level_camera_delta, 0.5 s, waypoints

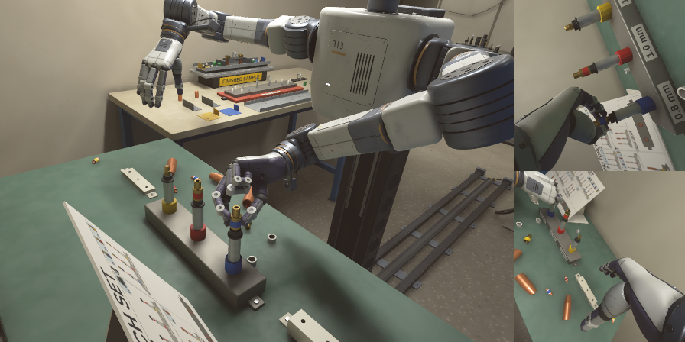R -208 271 868, 0 100 0, -32 0 -95, 96, tips 15 -12 123, 21 106 124, 4 106 125, -13 107 122, -28 104 102. L -11 355 481, -16 33 -93, 99 5 -15, 13, tips 15 -31 124, 24 -58 126, 6 -60 125, -10 -42 56, -22 -41 51. Base. Camera 502, 3 48 88, 100 -7 0

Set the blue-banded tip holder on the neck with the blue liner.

R500499500500500500500t500500500i500500500m500500500r500500500l500500500 L501502500499500500507t500505500i500495501m500496500r500500500l500500500
